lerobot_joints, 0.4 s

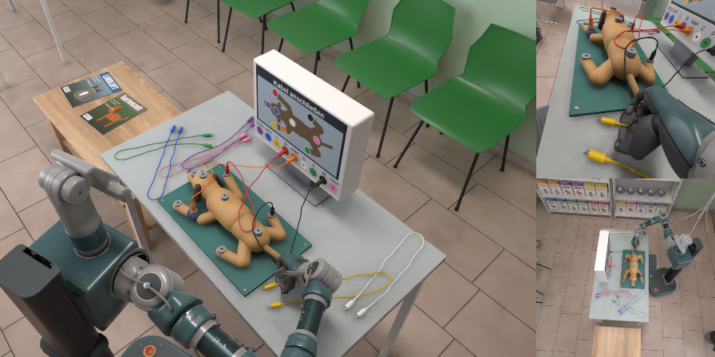R joints 112 104 -120 114 -61 62 148, 345 -325 30, -24 28 -93, 77 64 0, 13, tips 17 27 107, 18 67 108, 6 43 74, -10 41 66, -21 39 59. Torso joints 575. Base. Camera -258 -639 1209, 58 34 -74, 51 -86 0
{"j1.pos": 112.2, "j2.pos": 103.9, "j3.pos": -120.0, "j4.pos": 114.0, "j5.pos": -61.0, "j6.pos": 62.4, "j7.pos": 148.3, "grip.pos": 14, "thumb_x.pos": 17.4, "thumb_y.pos": 26.9, "thumb_z.pos": 106.6, "index_x.pos": 17.5, "index_y.pos": 67.0, "index_z.pos": 108.0, "middle_x.pos": 6.2, "middle_y.pos": 43.4, "middle_z.pos": 73.8, "ring_x.pos": -10.0, "ring_y.pos": 40.6, "ring_z.pos": 66.3, "little_x.pos": -21.4, "little_y.pos": 38.7, "little_z.pos": 59.3, "t1.pos": 575.3, "forward.pos": 0.0, "left.pos": 0.0, "turn_left.pos": 0.0}

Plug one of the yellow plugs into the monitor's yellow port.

{"j1.pos": 109.2, "j2.pos": 105.4, "j3.pos": -122.5, "j4.pos": 118.0, "j5.pos": -63.3, "j6.pos": 57.2, "j7.pos": 148.1, "grip.pos": 15, "thumb_x.pos": 17.4, "thumb_y.pos": 27.1, "thumb_z.pos": 106.9, "index_x.pos": 17.5, "index_y.pos": 67.5, "index_z.pos": 108.0, "middle_x.pos": 6.1, "middle_y.pos": 43.7, "middle_z.pos": 73.7, "ring_x.pos": -10.1, "ring_y.pos": 40.6, "ring_z.pos": 66.0, "little_x.pos": -20.8, "little_y.pos": 38.7, "little_z.pos": 59.3, "t1.pos": 575.3, "forward.pos": -0.1, "left.pos": 0.0, "turn_left.pos": 0.0}
